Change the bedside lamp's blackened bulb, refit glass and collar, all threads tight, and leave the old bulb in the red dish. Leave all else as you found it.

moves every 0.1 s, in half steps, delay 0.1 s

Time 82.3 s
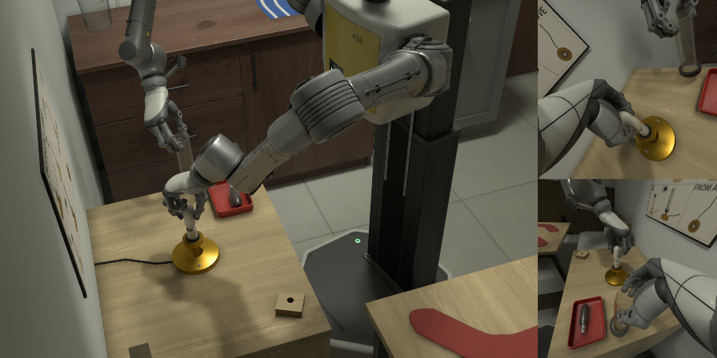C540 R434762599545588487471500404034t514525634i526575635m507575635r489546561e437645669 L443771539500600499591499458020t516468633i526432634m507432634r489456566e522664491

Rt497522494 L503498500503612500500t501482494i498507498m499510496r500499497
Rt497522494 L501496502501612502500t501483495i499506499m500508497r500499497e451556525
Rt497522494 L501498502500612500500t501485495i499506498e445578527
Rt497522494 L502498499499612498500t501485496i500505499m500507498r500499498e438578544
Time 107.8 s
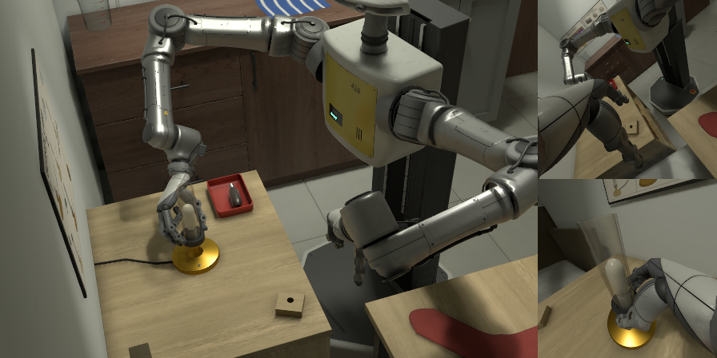C540 R443788541547571447425501434052t513517634i526584635m507587636r489547561e426712659 L532743475500600500524500403104t509510633i525392636m507388635r489456571e614695479

R507504505500558500500t500510498m500491498
R509504505500578500500t500510498i499495499e500582456
R508502504498588501500t500510499m500492498e506550407 L498496504
R511502501498590501500t500511499m499492498e518538371
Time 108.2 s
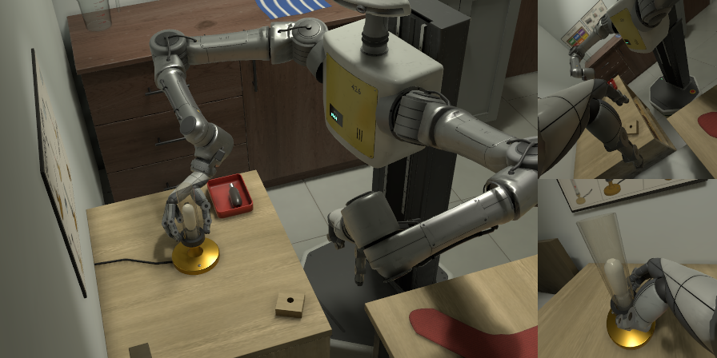C540 R443788541515571432402501479052t513516634i526584635m508586635r489547560e425730660 L532743475500600500524500403104t509510633i525392636m507388635r489456571e614695479

R512500498498590501500t500513499e531528352
R512502495500590500500t501514498m500494499e545492338
R512502495500590500500t501515498i499497500e561464335
R511500494501590502500t501514498m500496499e573456344 Le494494499
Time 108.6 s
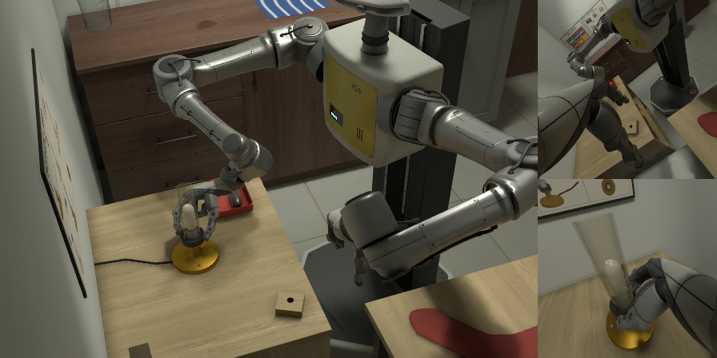C540 R443788541470571436410501543052t513515634i526582635m507584635r489547560e430734631 L532743475500600500524500403104t509510633i525392636m507388635r489456571e614695479

R508502491503590503500t501514499e585452357 Le494500499
R505500491501590502500t501513499e593444371
R504500489501590502500t501513499m500496500e599450387
R502500490501586502500t501510499i499498500m500497500e596472405
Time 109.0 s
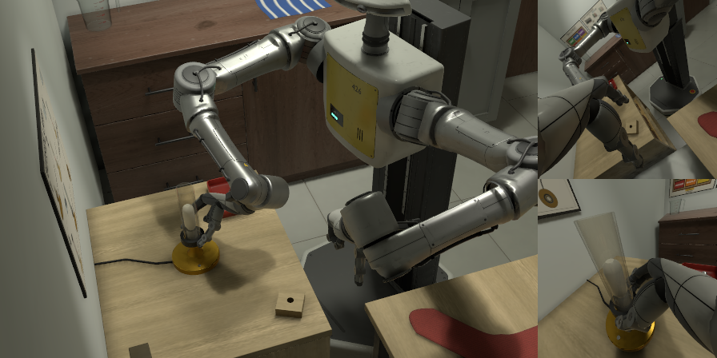C540 R444788541437571469456500590052t513515634i526582635m507584635r489547560e447723602 L532743475500600500524500403104t509510633i525392636m507388635r489456571e613694479

R499500493498570501500t500504500i500499500m500499500e579486429
R498500494497550503500t500500499i500501500m500501500e558498454
R496498498497524503500t500499500i500501500e534498475
R496498501498500501500i500502500m500501500e517486489
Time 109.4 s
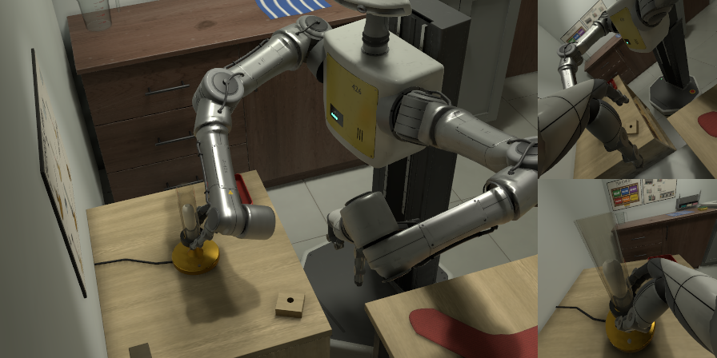C540 R444788540429571501501499600055t512513634i526583635m507585635r489547560e463719587 L532743475500600500524500403104t509510633i525392636m507388635r489456571e613694479

R498498504498474501500i500502500m500502500e506460501
R498498507498454501500t500498500i500504500m500504500e502432512
R496496511500430500500t499495500i500508500m500508500r500499503
R494496515500410500500i500508500m500506500r500499506
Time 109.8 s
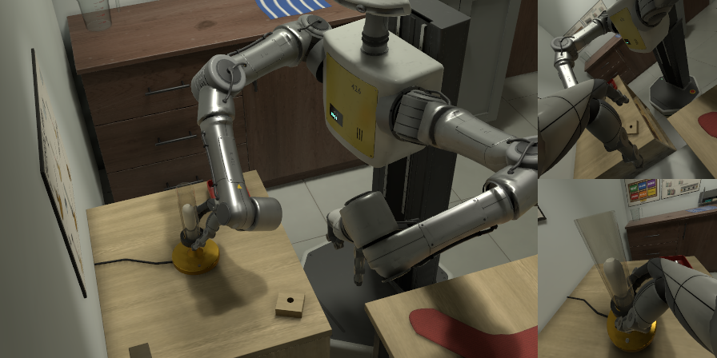C540 R444788540430570488483500599058t512512634i526585635m507587635r489547560e464710587 L532743475500600500524500403104t509510633i525392636m507388635r489456571e614694479

R494498515499402498500t500498500r500499506e454432564
R493498514502402499500r500499506
R490498510502402499500r500498505
R491498508502402499500r500498504
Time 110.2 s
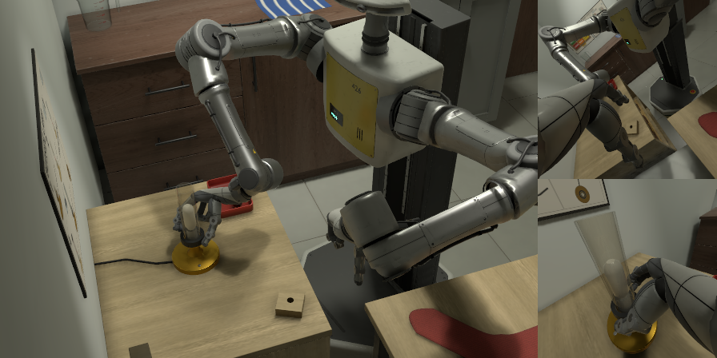C540 R443788540460570441417500556068t512508634i526593635m507593635r489545568e456693600 L532743475500600500524500403104t509510633i525392636m507388635r489456571e614694479

R489496506500400500500
R488498505499400498500e444474611
R490500503500400497500e430508635
R488500502502400499500e415556658
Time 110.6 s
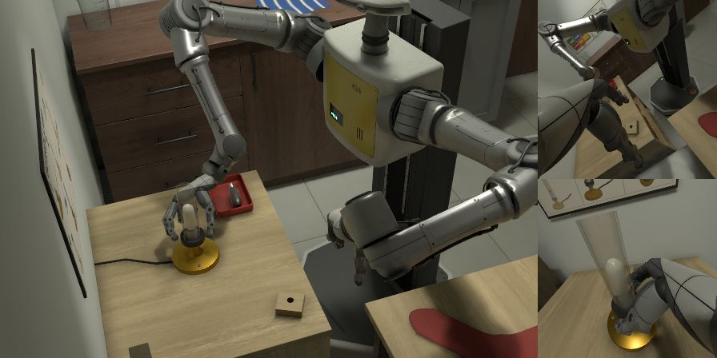C540 R443788540512571430401501484068t512509634i526593635m507593635r489543571e445684622 L532743475500600500524500403104t509510633i525392636m507388635r489456571e614694479

R482498500498400501500e429574637
R480496498497400500500
R486496493497400500500
R490496488497400500500
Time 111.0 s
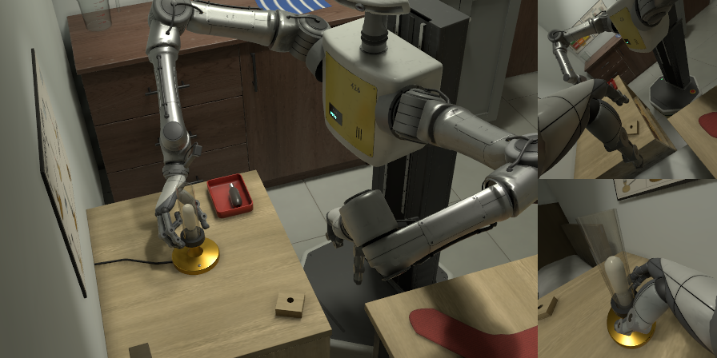C540 R443789541556571458439501421068t512509634i526593635m507593635r489543571e432695646 L532743476500600500524500403104t509510633i525392636m507388635r489456571e614694479

R491496486497400497500
R493496488499404498500t500502500i500498500m500498500
R495496488499422498500t501505500i500495500m500495500
R500496490499442498500t501505500i500495500
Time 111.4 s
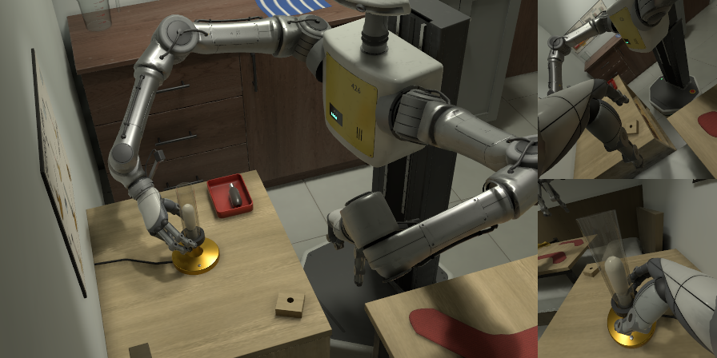C540 R442788540570571505507501400067t512509634i526592635m507592635r489543571e435702627 L532743475500600500524500403104t509510633i525392636m507388635r489456571e614694479

R503498495499464498500t501505500i500495500m500495500
R503498497500482500500t501504500i500495500m499500500
R501498502500502500500t501504500i500495500m500501500e513502481
R501498504500522500500t500499500i499500500m500499500e504474505
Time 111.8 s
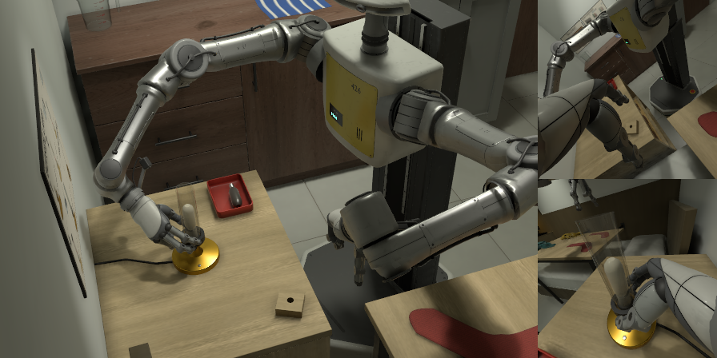C540 R442788540568570521530500404056t513515634i526587635m507589635r489543571e441710612 L532743475500600500524500403104t509510633i525392636m507388635r489456571e614694479

R501498507500542500500t500506500i499497500m500496500
R500498510498560501500t501516498i499492499m500491498r500500497
R500498513498574501500t502526495i499487498m500487497
R500498513498584501500t502525495r500500497
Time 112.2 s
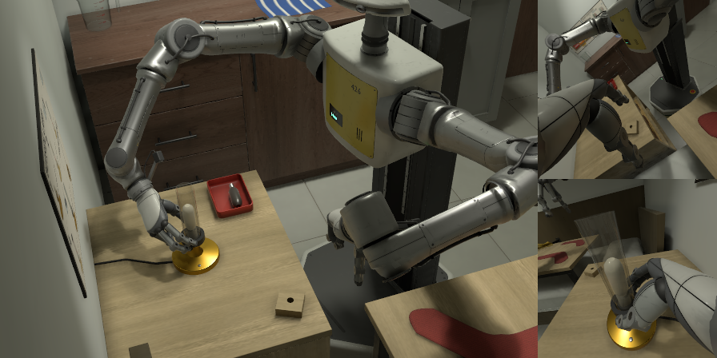C540 R442788540571571496494500400053t513517634i526584635m507587635r489543569e440700619 L532743475500600500524500403104t509510633i525392636m507388635r489456571e614694479

R503496510498588501500t502525495i499488498m499487497r500500497
R506498511499586498500t501522496i499490499m499489498r500500497
R508500509502572499500t501520496i499493499m500491498r500500497
R508502509503558500500t501518498i499496500m501493499r500501497e447634621
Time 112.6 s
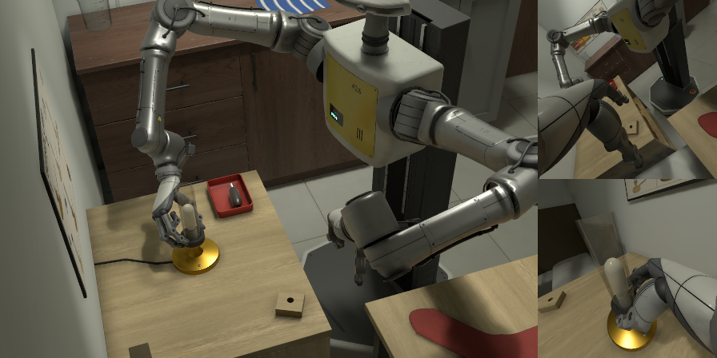C540 R442788540557570458441499419051t513516634i526581635m506585635r489543566e433694642 L532743475500600500524500403104t509510633i525392636m507388635r489456571e614694479

R508502509502556499500t500514498i499497500m500494499r500501497e465646583
R508502506500566500500t500511499m500493499r500501497e483628532
R508502504498576501500t500509499m500493499e495598481
R508500504498584501500t500508499r500501498e504564427
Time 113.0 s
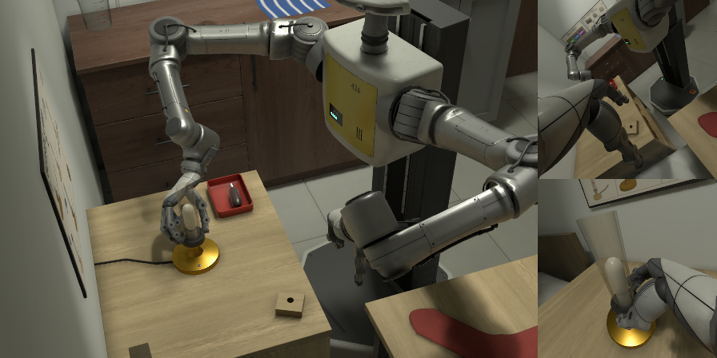C540 R443788541528571436408500460052t513518634i527584635m507587636r489544562e425721661 L532743475500600500524500403104t509510633i525392636m507388635r489456571e614694479

R508500501499588498500t500509499e514544388
R510500500499590498500t500510499i499496500r500502499
R513500497500590500500t501511499i499498500m499495499e540508345
R512502495501590502500t501511499m499496499e559468332
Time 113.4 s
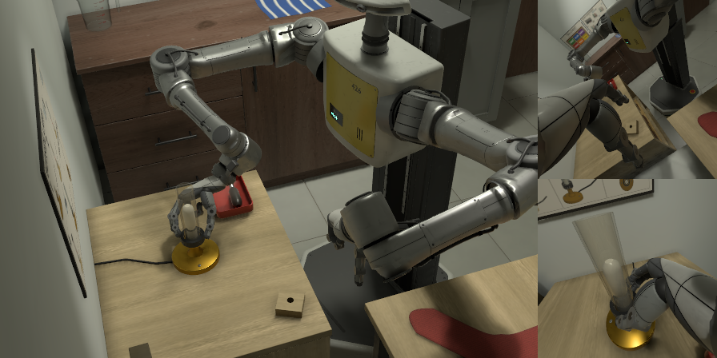C540 R443788541485571431403502523052t513515634i526583636m507585635r489546560e427733641 L532743475500600500524500403104t509510633i525392636m507388635r489456571e614694479

R509500492500590503500e572454339
R508500491500590503500e582462357
R508500491501590502500e587470376
R505500491501590502500e593466390
